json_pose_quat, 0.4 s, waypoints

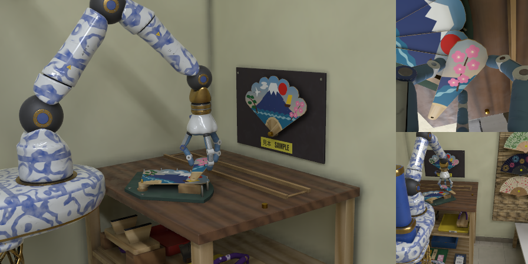R 500 -114 85, 4 1 -100, 67 -75 2, 71, tips 0 -36 147, 41 25 146, -39 25 146. Base. Camera -391 -1358 473, 56 80 -19, 82 -58 -3
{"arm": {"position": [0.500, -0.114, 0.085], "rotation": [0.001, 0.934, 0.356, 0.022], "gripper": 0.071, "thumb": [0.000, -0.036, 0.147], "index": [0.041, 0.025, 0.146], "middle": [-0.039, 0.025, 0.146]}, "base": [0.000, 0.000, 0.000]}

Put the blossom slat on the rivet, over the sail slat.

{"arm": {"position": [0.468, -0.145, 0.081], "rotation": [-0.008, 0.999, 0.027, 0.022], "gripper": 0.056, "thumb": [0.000, -0.033, 0.146], "index": [0.040, 0.023, 0.146], "middle": [-0.039, 0.023, 0.146]}}
